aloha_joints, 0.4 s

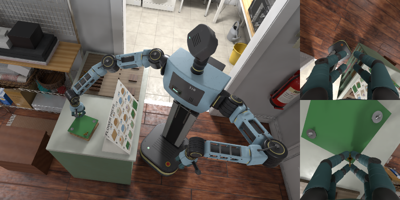R joints 65 57 -97 46 -81 61 -154, 485 -532 901, 0 0 -100, 79 -61 0, 0, tips 19 -7 130, 19 7 130, -19 4 130, -19 -4 130. L joints 115 62 -111 125 -80 85 31, 386 214 1152, -1 0 -100, 87 -50 0, 15, tips 18 15 131, 19 -16 131, -19 -15 131, -19 16 131. Torso joints 853. Base. Camera 783 193 2142, -48 -29 -83, -63 77 9
[2.004, 1.083, -1.931, 2.188, -1.390, 1.480, 0.539, 0.13, 0.018, 0.015, 0.131, 0.019, -0.016, 0.131, -0.019, -0.015, 0.131, -0.019, 0.016, 0.131, 1.141, 0.986, -1.685, 0.810, -1.411, 1.069, -2.684, 0.00, 0.019, -0.007, 0.130, 0.019, 0.007, 0.130, -0.019, 0.004, 0.130, -0.019, -0.004, 0.130, 0.853, 0.000, 0.000, 0.000]

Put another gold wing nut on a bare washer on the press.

[2.003, 1.080, -1.931, 2.184, -1.390, 1.480, 0.537, 0.13, 0.018, 0.016, 0.131, 0.019, -0.016, 0.131, -0.019, -0.015, 0.131, -0.019, 0.016, 0.131, 1.138, 0.979, -1.687, 0.798, -1.405, 1.067, -2.498, 0.00, 0.019, 0.000, 0.127, 0.020, -0.007, 0.123, -0.019, -0.010, 0.123, -0.018, 0.009, 0.123, 0.853, 0.000, 0.000, 0.001]
